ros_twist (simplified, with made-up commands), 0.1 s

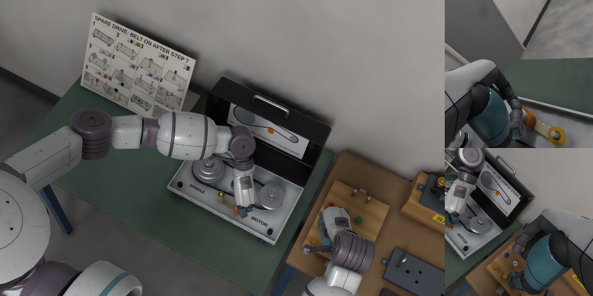R 524 -542 1124, 0 0 -100, 94 34 0, 34, tips 21 30 153, 34 85 155, 9 85 154. L 591 -264 879, 0 0 -100, 71 71 0, 0, tips 24 -50 132, 28 -63 134, 9 -56 78. Base. Camera -102 -485 2537, 45 20 -87, 48 -88 5

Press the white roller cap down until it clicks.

right_twist: {linear: {x: 0.000, y: 0.000, z: 0.000}, angular: {x: 0.00, y: 0.00, z: 0.00}}
right_gripper: {position: 0.035}
right_thumb: {thumb_x: 0.000, thumb_y: 0.000, thumb_z: 0.000}
right_index: {index_x: 0.000, index_y: 0.000, index_z: 0.000}
right_middle: {middle_x: 0.000, middle_y: 0.000, middle_z: 0.000}
left_twist: {linear: {x: 0.000, y: 0.000, z: 0.000}, angular: {x: 0.00, y: 0.00, z: 0.00}}
left_gripper: {position: 0.000}
left_thumb: {thumb_x: -0.011, thumb_y: 0.115, thumb_z: 0.037}
left_index: {index_x: -0.016, index_y: -0.121, index_z: 0.027}
left_middle: {middle_x: 0.000, middle_y: 0.007, middle_z: 0.043}
cmd_vel: {linear: {x: 0.000, y: 0.000}, angular: {z: 0.00}}
